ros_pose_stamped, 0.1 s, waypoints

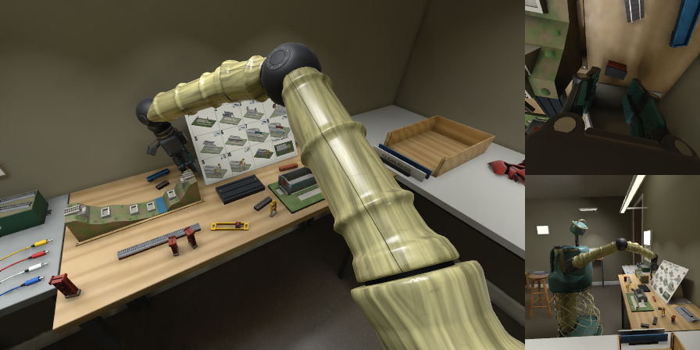R 904 -45 59, 0 -30 -95, 100 -1 0, 50. Base. Head -22 38. Camera 131 -33 573, 73 -30 -61, -38 -93 0
pose: {position: {x: 0.9037, y: -0.0449, z: 0.0592}, orientation: {x: 0.703, y: 0.695, z: -0.107, w: 0.105}}
gripper: {position: 0.0500}
base: {forward: 0.0000, left: 0.0000, turn_left: 0.000}
head: {pan: -0.385, tilt: 0.657}

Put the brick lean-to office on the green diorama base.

pose: {position: {x: 0.9029, y: -0.0468, z: 0.0552}, orientation: {x: 0.708, y: 0.691, z: -0.107, w: 0.104}}
base: {forward: 0.0001, left: 0.0000, turn_left: 0.001}
head: {pan: -0.378, tilt: 0.657}
